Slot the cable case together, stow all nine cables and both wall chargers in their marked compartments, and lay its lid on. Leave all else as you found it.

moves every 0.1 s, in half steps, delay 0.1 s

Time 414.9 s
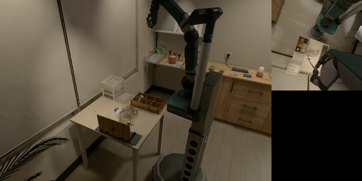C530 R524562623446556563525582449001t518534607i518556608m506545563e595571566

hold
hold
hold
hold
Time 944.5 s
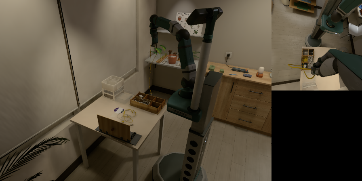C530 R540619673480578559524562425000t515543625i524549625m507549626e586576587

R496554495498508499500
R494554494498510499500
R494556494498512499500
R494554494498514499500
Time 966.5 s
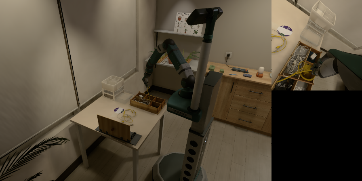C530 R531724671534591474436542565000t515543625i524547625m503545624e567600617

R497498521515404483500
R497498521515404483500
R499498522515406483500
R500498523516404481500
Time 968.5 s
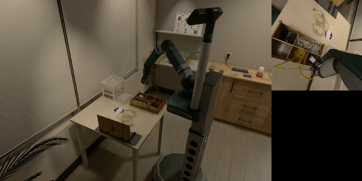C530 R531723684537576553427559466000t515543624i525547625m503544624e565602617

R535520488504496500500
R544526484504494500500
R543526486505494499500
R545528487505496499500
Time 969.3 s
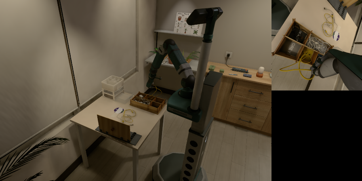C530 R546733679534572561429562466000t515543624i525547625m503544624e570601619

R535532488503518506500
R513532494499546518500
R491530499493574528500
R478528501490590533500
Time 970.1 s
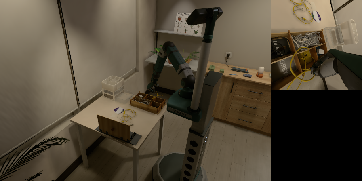C530 R547746676542589517413534537000t515544624i525546624m503544624e569609626

R481540493500570539500
R485544489507552536500
R488548488511538532500
R490550494512530528500
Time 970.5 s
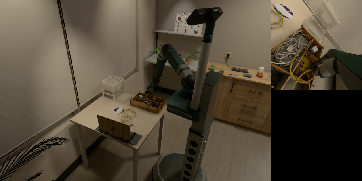C530 R543753674524597503431515570000t515544624i525546624m503544624e567614628

R489550498509524524500
R492550502509520521500
R493550505507520520500
R493550508505518519500
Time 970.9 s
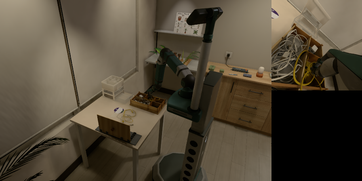C530 R540763674507600506444499583000t515544624i525546624m503544624e565625632

R494548506505516519500
R496530502504512514500
R497512501
Rt502515494i496493497m502495497
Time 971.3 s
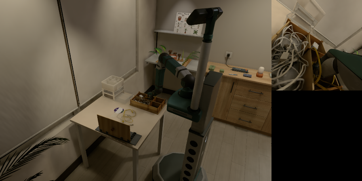C530 R539772675495599509454490588000t515544624i525546624m503544624e563636636

R500500500
Rt502516494
Rt501515494
Rt501516493
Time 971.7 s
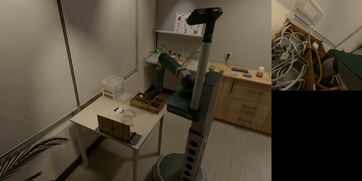C530 R539772675495599509455489589000t516544624i526549625m507545625e563636636

hold
hold
R500498500t500513495i496494497m498496497
R500496500t499500499i499503500m499507500
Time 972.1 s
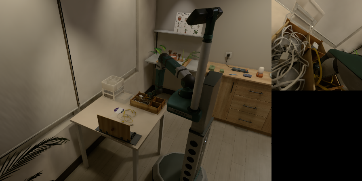C530 R539772675495599509455489589000t517544624i525548625m507545625e563636636

R500494500t498486501i499514501m501518501
R503492499t499483501i500517501m501520501
R503490499t498480501i500516500m500518501
R503490499t500491500i499507499m499508500
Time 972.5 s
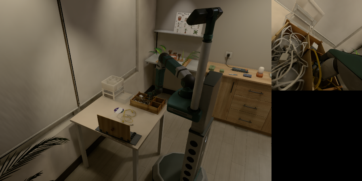C530 R539771675495599509455489589016t515532625i525563626m507563625e564634635

R501490498t500496500m500502500
R499488497
R500482493
R502476489500498500500
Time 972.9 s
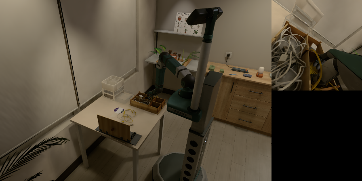C530 R539769675495599509455489589026t515526624i524567625m507567625e564632635

R505470487
R507464488500500500500
R509458489
R505452491
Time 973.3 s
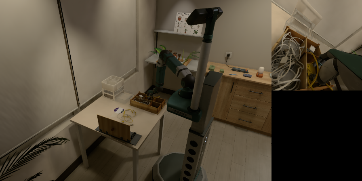C530 R540762672495599510454489588025t515527624i524567625m507567625e565624632

R501460494
R499480497
R500496500t500498500
hold
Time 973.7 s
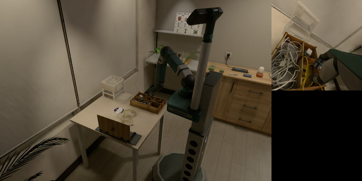C530 R540756671495599510454489588025t515527624i524567625m507567625e566620630

hold
hold
hold
hold
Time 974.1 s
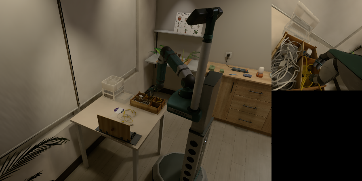C530 R540756671495599510454489588026t515526624i524567625m507567625e566620630

hold
Rt501500500
hold
hold
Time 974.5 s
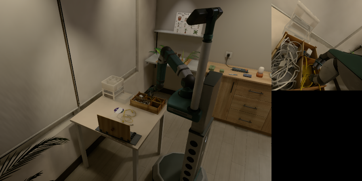C530 R540756671495599509454489588026t515526624i524567625m507567625e566620630

hold
hold
hold
hold
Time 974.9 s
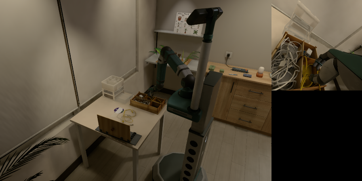C530 R540756671495599509454489588026t515526624i524567625m507567625e566620630

hold
hold
Rt500500501
hold
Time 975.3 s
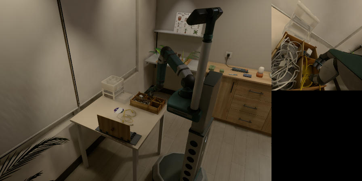C530 R540756671495599509455489588026t515526624i524567625m507567625e566620630

hold
hold
hold
hold
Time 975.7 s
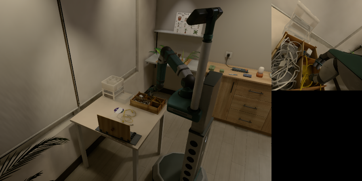C530 R540756671495599509455489588026t515527625i524567625m507567625e566620630

hold
hold
Rt500500499
hold
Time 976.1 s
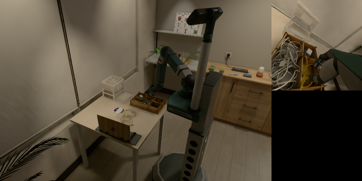C530 R540756671495599509455489588026t515527625i524567625m507567625e566620630

hold
hold
hold
hold
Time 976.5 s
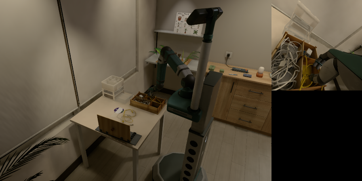C530 R540756671495599509455489588025t515527624i524567625m507567625e566620630

hold
hold
hold
hold
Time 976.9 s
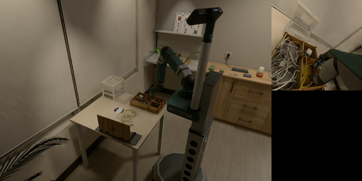C530 R540756671495599509455489588025t515527624i524567625m507567625e566620630

hold
hold
hold
hold
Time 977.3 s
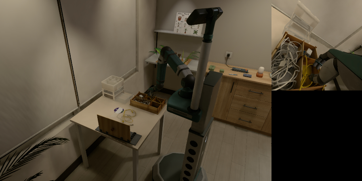C530 R540756671495599509455489588025t515527624i524567625m507567625e566620630

R504496493513500505500
R511494485525500512500
R514492480532500516500
R514492480532502516500
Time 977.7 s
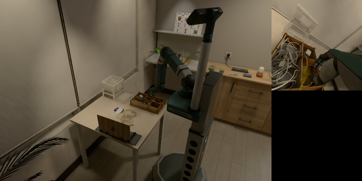C530 R541755670491598518455480587025t515527624i524567625m507567625e566621631

R516492481532502516500
R518490478532502516500
R521488475527502513500t500499501
R523486476522502510500
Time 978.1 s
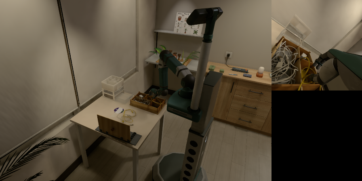C530 R544752667479589541460454579025t515527624i524567625m507567625e565632635

R523484476517502507500
R525484477514504508500
R525484477512504507500
R521484480510502506500
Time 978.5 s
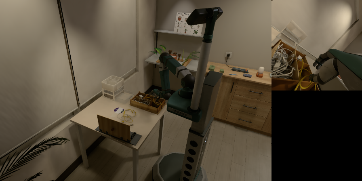C530 R548749663476583550464445575026t515526625i524567625m507567625e565635636

R514490487508502502500
hold
hold
hold
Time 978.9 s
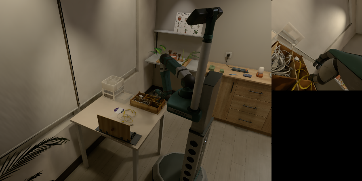C530 R551747660475580555466440572026t515526625i524567625m507567625e566638637

hold
hold
hold
hold
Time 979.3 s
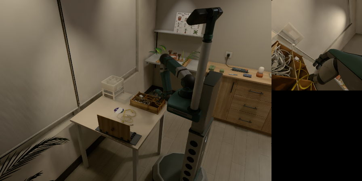C530 R551747660475580555466440572026t515526625i524567625m507567625e566638637

hold
hold
hold
R502500501494502503500t500503499m500499500
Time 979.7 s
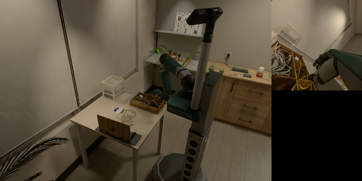C530 R551747660475580555466440572026t515526625i524567625m507567625e566638637

R508500507467514513500t500507499i500496500m500496500
R515500514436528523500m500496500
R520500517422540531500t500504500i500496500m500495500
R520500517421548533500t500503500i500496500m500495500
